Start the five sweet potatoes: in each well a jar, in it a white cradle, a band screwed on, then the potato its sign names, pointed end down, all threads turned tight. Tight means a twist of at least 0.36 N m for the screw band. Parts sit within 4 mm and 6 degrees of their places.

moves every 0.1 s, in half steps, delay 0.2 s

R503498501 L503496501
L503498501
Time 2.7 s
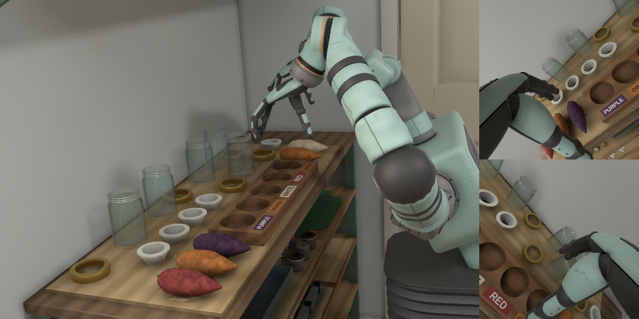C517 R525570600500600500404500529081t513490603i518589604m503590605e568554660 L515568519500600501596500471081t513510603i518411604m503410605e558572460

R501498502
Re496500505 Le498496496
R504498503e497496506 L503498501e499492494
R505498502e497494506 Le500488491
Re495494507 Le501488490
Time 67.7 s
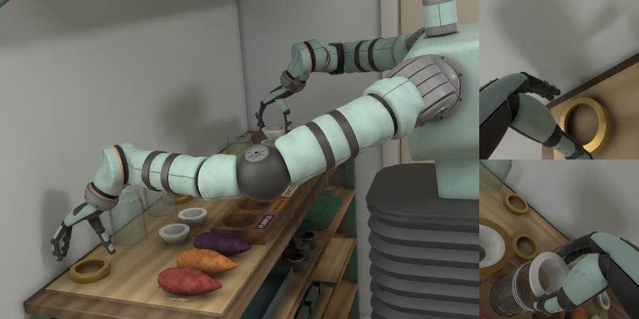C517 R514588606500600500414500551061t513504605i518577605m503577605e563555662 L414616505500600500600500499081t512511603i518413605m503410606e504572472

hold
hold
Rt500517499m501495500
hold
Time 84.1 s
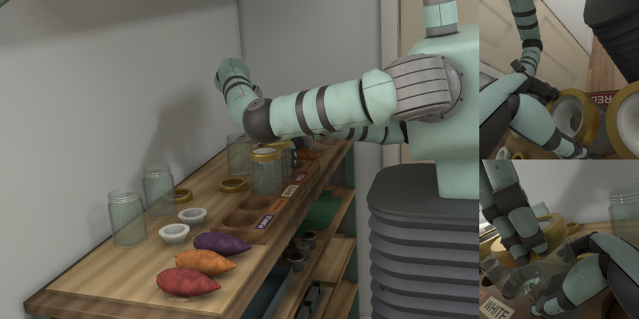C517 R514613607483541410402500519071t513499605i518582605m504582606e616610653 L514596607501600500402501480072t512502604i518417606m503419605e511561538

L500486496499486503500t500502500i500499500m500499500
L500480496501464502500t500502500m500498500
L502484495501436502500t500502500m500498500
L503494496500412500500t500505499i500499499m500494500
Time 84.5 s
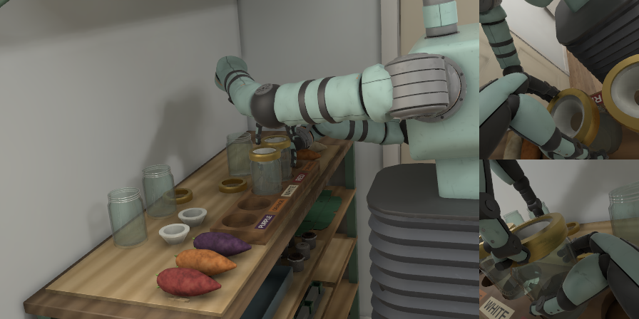C517 R514613607483541410402500519071t513499605i518582605m504582606e616610653 L513594607500600500401500488075t512504604i518416606m503417605e510560537

L501498497502402499500i500497499
L501498497502398499500i500496499
L503496496502398499500i500495499e482514437
L503496496502400499500
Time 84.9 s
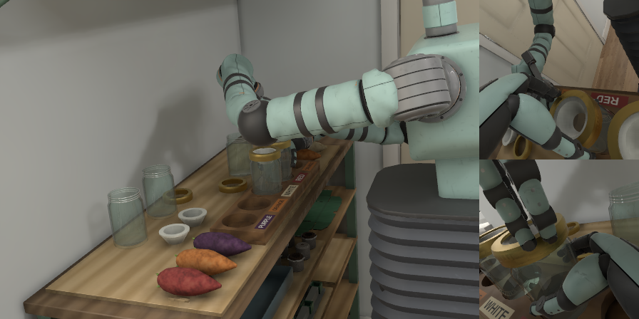C517 R514613607483541410402500519071t513499605i518582605m504582606e616610653 L513594606499600499429499430081t512509604i518416606m503412605e503566520

L503498496502402499500
L501498497502402499500e492484486
L501498497500400500500
L501500497500400500500
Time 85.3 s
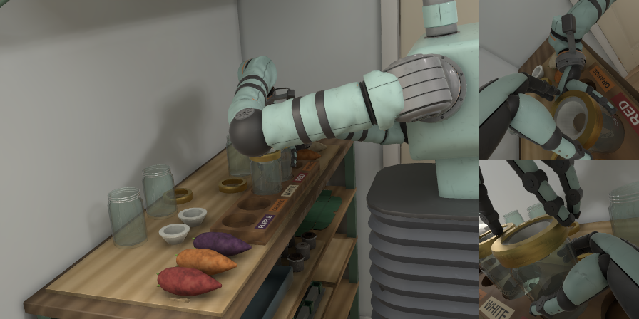C517 R514613607483541410402500519071t513499605i518582605m504582606e616610653 L513594606500600499497499400081t512510603i518413605m503411605e500564512

L501500497501400502500
L501500497501400502500
L502500499501400502500
L502502499501406502500t500493501i500503500m500503500
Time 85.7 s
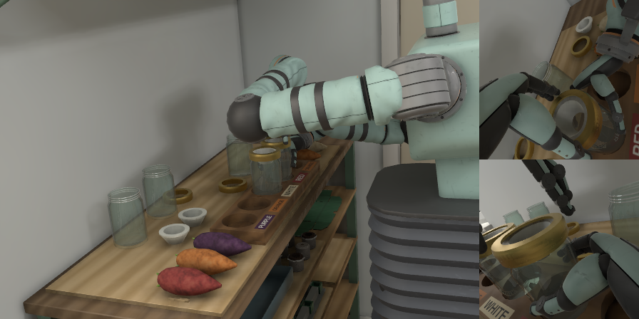C517 R514613607483541410402500519071t513499605i518582605m504582606e616610653 L513594606500600499566499425081t512510603i518413605m503411605e501555521

L501504497500430500500t500491501i500508500m500509500
L500504496500456500500i500508500m500511500e516482534
L500502496500478500500t501499500i500503499m500505500
Lt502496501i500498500m501500500
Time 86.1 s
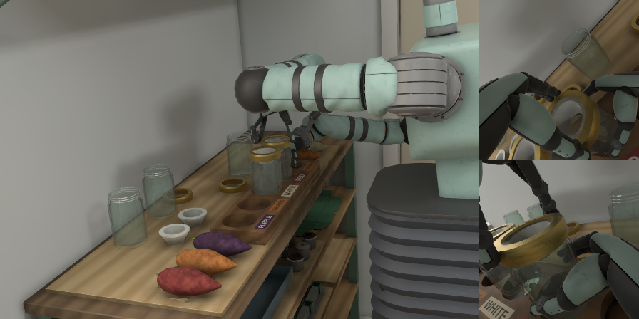C517 R514613607483541410402500519071t513499605i518582605m504582606e616610653 L514596606500600500597500475075t511505604i518419606m503417605e506547532

Lt501489502i499503501m500501500
Lt501481502i499509502m500504500
Lt502478501i499512501m500506500
hold
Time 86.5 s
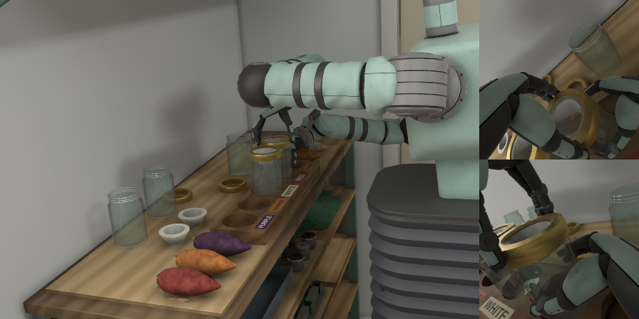C517 R514613607483541410402500519071t513499605i517582605m504583606e616610653 L513596606500600500598500481073t512504604i518419606m503419605e506547533

L499498498500518500500t502471500i499516501m500509500
L501500497500556500500t503467499i499519501m500510500
L501500497502586499500t502466498i500520501m501511500
Rt501521500i500485502m499493500 L500500496502598499500
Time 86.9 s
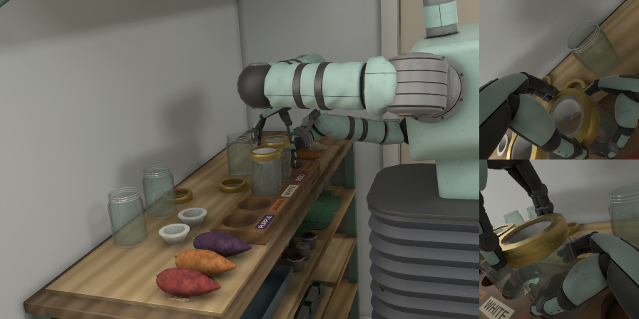C517 R514613607483541410402500519071t513499605i517582605m504583606e616610653 L514596606500600499595500470071t512503604i517419606m503420605e504551529

L501500497500600500500
L502500499500598500500i499521500m501512499
L501500497502598499500
L501500497502600499500
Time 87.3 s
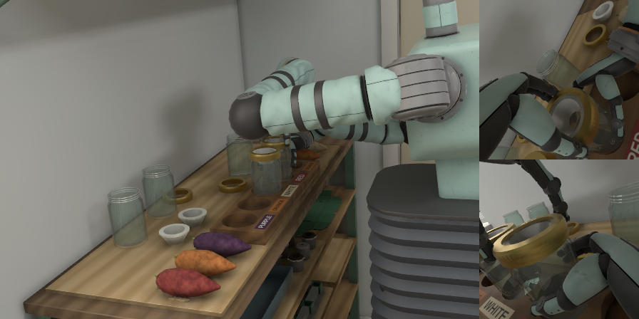C517 R514613607483541410402500519071t513499605i518582605m503582605e616610653 L514596606500600499552499415070t512502605i518419606m503420605e500562515

L501500497502598499500
L501500497502598499500e510520515
L501500497499598498500
L501500497499598498500
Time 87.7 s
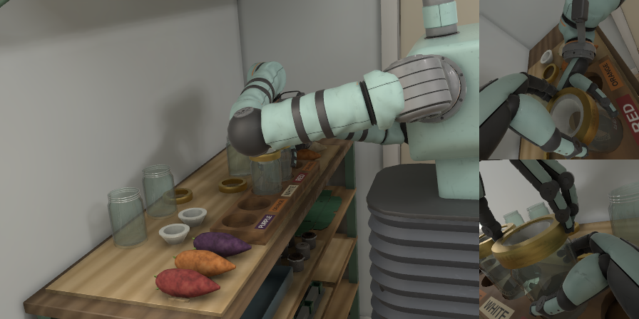C517 R514613607483541410402500519071t513499605i518582605m503582605e616610653 L513596606499600499482499402070t512501605i518419605m503419605e501566513

L501500497502598499500
L501498497502600499500
L501498497500592500500t500468498i500522501
L503500496500574500500
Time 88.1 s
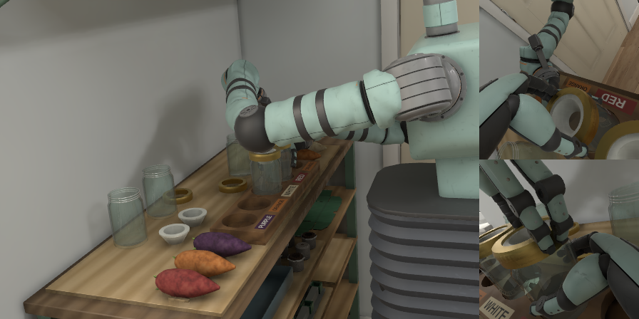C517 R514613607483541410402500519071t513499605i518582605m503582605e616610652 L513596606500600500420500440070t513501605i517418605m503419605e505564526

L502498495500550500500t496468498
L502498495500526500500t492468497
Rt498522499m501495500 L499500494
Lt488468497m503510500
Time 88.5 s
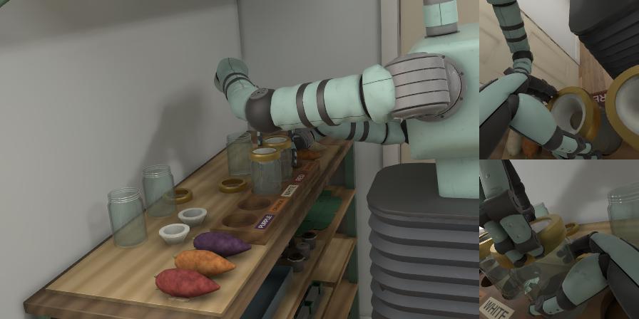C517 R514613607482540410402500520070t515499605i518581606m503581605e617610652 L514596607501600500402501482069t519501605i516419605m501421605e509560536

Lt487468497i502523501
L502500495t486468497m504511500
R500496496t497522499m501494501
hold
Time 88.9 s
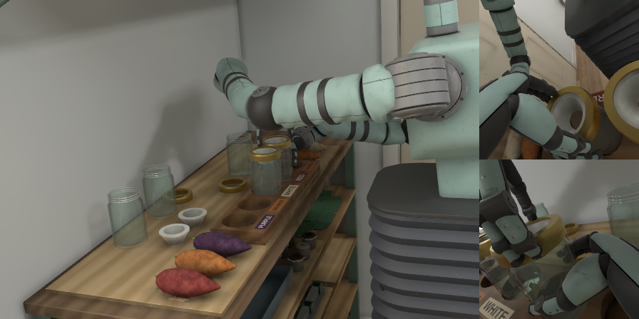C517 R514613607482541410402500520070t515499604i517581606m504582605e616610652 L513596607501600500402501483069t515501605i516418605m502420605e510560536

Rt496521499i500487501 Lt490469497i502523501
hold
hold
hold
